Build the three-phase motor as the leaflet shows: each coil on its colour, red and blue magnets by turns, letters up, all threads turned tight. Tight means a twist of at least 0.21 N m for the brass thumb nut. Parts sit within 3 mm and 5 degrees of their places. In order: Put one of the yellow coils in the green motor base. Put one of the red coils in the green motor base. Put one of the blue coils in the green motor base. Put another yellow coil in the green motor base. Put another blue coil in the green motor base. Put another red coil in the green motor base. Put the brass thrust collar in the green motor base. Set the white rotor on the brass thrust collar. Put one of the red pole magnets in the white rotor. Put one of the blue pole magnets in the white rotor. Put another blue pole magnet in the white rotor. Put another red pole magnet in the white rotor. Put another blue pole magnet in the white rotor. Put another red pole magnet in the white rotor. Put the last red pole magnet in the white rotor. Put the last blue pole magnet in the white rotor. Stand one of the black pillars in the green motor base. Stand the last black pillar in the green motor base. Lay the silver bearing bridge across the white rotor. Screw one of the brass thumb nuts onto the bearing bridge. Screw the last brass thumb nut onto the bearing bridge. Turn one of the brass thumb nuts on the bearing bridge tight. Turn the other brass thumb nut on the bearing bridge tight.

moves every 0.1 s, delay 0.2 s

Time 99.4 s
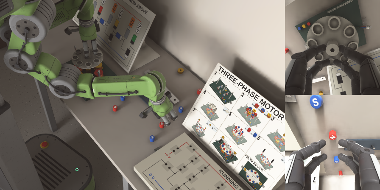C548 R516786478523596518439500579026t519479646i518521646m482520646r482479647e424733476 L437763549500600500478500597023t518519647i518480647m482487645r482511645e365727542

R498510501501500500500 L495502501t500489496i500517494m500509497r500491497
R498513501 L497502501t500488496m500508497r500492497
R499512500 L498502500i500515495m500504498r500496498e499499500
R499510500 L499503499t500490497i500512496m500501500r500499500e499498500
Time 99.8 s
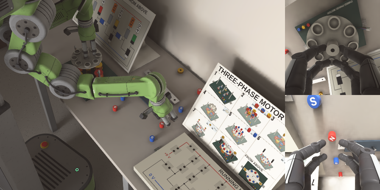C548 R516789478523596518439500579027t519479646i518522646m482521646r482479647e424734476 L436764549500600500478500597022t518519647i518481646m482491643r482507643e364728542

R499506500 L499504500t500492498i500510497m500498501r500502501e499499500
L498505500t500494498i500508497m500497501r500503501e499500500
L498507500t500495498i500507498m500495501r500505501e498501500
L498513500t500496499i500505499m500495502r500505502e498503500
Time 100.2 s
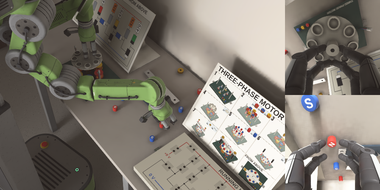C548 R516793478523595519439499579027t519479646i518522646m482521646r482479647e424734476 L436765549500600500478500597022t518519647i518481647m482492643r482506643e363728542

L499518500i500505499m500495502r500505502e497506500
L499519500t500494498i500508497m500500501r500500501e496506500
L499519500e496507500
L499519500t500495498i500507498m500501500r500499500
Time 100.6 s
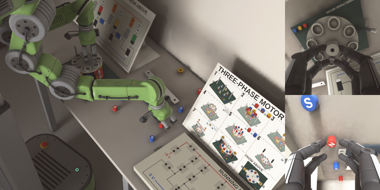C548 R516794479523595519439500579027t519479646i518522646m482521646r482479647e424735476 L436771549499600500478500597023t518519647i518480647m482486645r482511645e362729542

L498516500t500496499i500505499m500499500r500501500
L499509499m500497500r500503500
L499504500t500497499i500504499
L499501500r500502501
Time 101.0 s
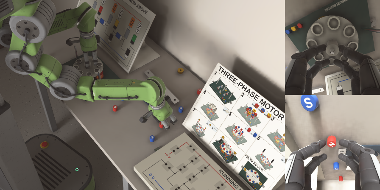C548 R516794479523595519439500579027t519479646i518522646m482521646r482479647e424735476 L436779549499600500478500597023t518519647i518480647m482487645r482511645e361732542

Lt500496499i499507498m500501500r500499500
Lt500494498i499510497m500504499r500496499
Lt500493497i499511496m500505498r500495498
Rt500504500i500495500m500496500r500505500 Lt500497499i500506499m500501500r500499500
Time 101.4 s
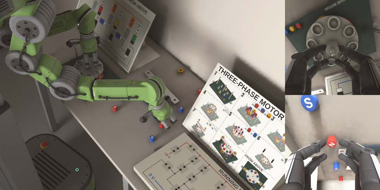C548 R516794479523595519439500579027t519479646i518522646m482521646r482479647e424735476 L436780549500600500478500597023t518519647i518480647m482485645r482513646e361733542

Lt500501500i500499500m500497501r500503501
Rt500504500r500505500 Li500498500m500495501r500505501
Rt500504500i500495500m500496500r500505500 Lt500502500i500498500m500495501r500505501
Rt500504500i500495500m500496500 Lt500502500i500498500m500496500r500504500
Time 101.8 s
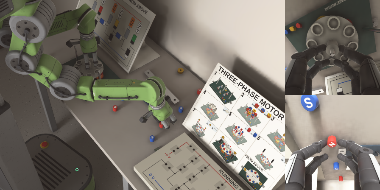C548 R516794479523595519439500579021t519482646i518519646m482519646r482482647e424735476 L436780549500600500478500597024t518519647i518479647m482487645r482511645e361733542

Rt500499500i500499500m500499500r500501500 Lt500503500i500497500m500496500r500504500
Rt500504498i500492497m500494498r500507497 Lt500504500i500496500m500495501r500508501
Rt500510496i500485494m500488495r500514494 Lt500503500i500499500m500495501
Rt500514494i500481491m500483492r500518491 Lt500501500m500496501r500506501
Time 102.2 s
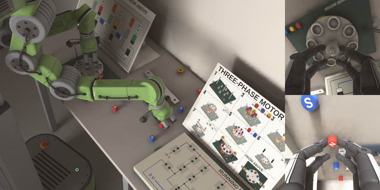C548 R516793479523595519439500579018t519483647i518517647m482515646r482486647e424735476 L436780549500600500478500597030t518522647i518476647m482481645r482517646e361733542

Ri500482492m500487494r500513494
R499496500t500514495i500481492m500489496r500510496 L498500499
R498491500m500490496r500510496 Lm500499500
R499480503 L499497499
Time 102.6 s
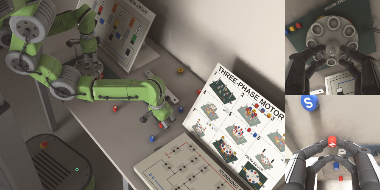C548 R516794479523595519439500579014t519485646i518515646m482507643r482496642e424735476 L436780549500600500478500597033t518524647i518476647m482477646r482523647e361733542

R499465509m500490495 L499492499
R499453522499499500500 L499480501
R498449539 L497465503499499500500
R496456557 L496453511499495500500
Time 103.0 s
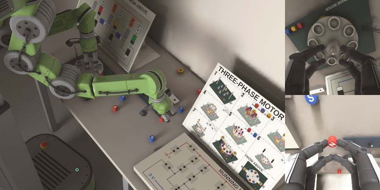C548 R516783481524595518439500579014t519485646i518515646m482507643r482496643e424733476 L436778549500600500478500597033t518524647i518476647m482476646r482523647e361732542

R492471570 L492448523500490500500
R485485577501499501500 L487447540500483500500
R478494578501498500500 L482449556500475501500
R469499575 L478460568500470501500
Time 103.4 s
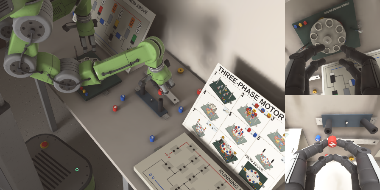C548 R514768506524596517438501579014t519485646i518515646m482507643r482496643e426730480 L434759555501600500468501595032t518524647i518476647m482476646r482523647e362724543

R459500571501499500500e489499510 L476475575500467501500
R449499564501499501500e492498505 L474489578500466501500e499483526
R441499556e482502502 L475496579501465501500e502492529
R434501547501498500500e480505497 L475500578501465501500e504494532
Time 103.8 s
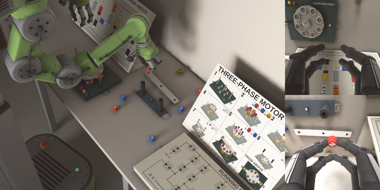C548 R500767536523596518437501578014t519485646i518515646m482507643r482496643e424730485 L426745584500600499431501573032t518524647i518476647m482476646r482523647e361711551

R428500538e479504492 L475500578501465500500e504491536
R424500530e481502488 L474499579502465500500
R424500522501499501500e490502492 L475499578502466500500e505487542
R430500514e489501486 L475501578502466500500e505488546
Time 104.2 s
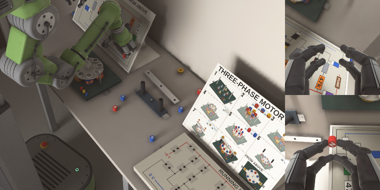C548 R473767555524595518436501577014t519485646i518515646m482507643r482496643e416731485 L416745616500600498405501531032t518524647i518476647m482476646r482523647e362706565

R441500508501498501500 L476504577502466500500
R458505504 L477515570502468500500
R475514501 L481529560502473500500
R488519499 L486541544502480499500
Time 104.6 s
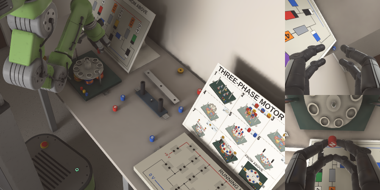C548 R446767561524595519435501576014t519485646i518515646m482507643r482496643e411731479 L406746648499600498401499483032t518524647i518476647m482476646r482523647e364702584

R496517499500500501500 L491547527502487499500
R499511498 L495549513502493499500
L498550504
L500548500
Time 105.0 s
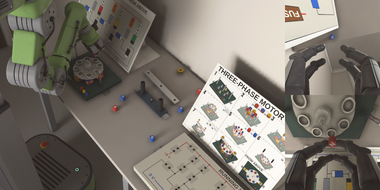C548 R442774562523596519434501576014t519485646i518515646m482507643r482496643e410733477 L401764665499600498409499459032t518524647i518476647m482476646r482523647e365705597

R499500499 L500546499
L500538498
L500524499
R500499499 L500511499
